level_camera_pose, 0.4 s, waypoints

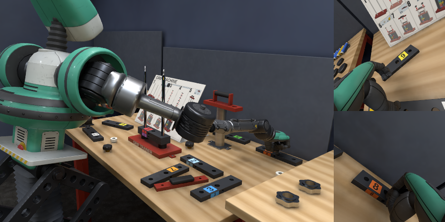R 463 458 1091, 28 94 19, 76 -33 56, 0, tips 21 45 80, 16 54 126, 6 44 74, -10 40 66, -22 39 60. L -359 409 1430, 0 100 0, -62 0 -78, 64, tips 15 -7 124, 24 -86 125, 6 -87 125, -10 -40 66, -21 -39 59. Base. Camera 483, 0 25 97, 100 -2 0
R616615523528594519576467556000t500500500i500500500m500500500r500500500l500500500 L410602607500600500438500422064t500500500i500500500m500500500r500500500l500500500 B500500500

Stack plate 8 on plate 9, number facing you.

R615615510527595517577468556000t500501501i501492497m500500499l500499500 Lt500501500 B500500499
